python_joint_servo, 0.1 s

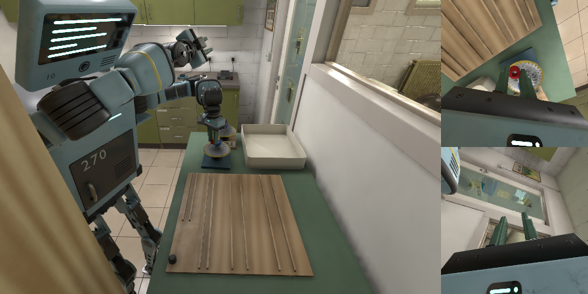R joints 130 -12 -82 73 108 -8 67, 322 356 579, 3 100 2, -54 0 84, 29. L joints 95 71 -75 124 -86 99 -58, 355 334 188, 0 0 -100, -93 36 0, 21. Torso joints 507. Base. Camera 715 -392 688, -34 76 -55, 91 41 1
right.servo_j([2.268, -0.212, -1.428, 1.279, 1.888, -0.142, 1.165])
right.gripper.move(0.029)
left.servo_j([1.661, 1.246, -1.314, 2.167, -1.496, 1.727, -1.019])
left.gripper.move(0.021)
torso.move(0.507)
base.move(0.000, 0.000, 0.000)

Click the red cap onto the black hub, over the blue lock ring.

right.servo_j([2.267, -0.211, -1.427, 1.279, 1.888, -0.143, 1.164])
left.servo_j([1.631, 1.407, -1.292, 2.142, -1.499, 1.720, -1.203])
left.gripper.move(0.013)
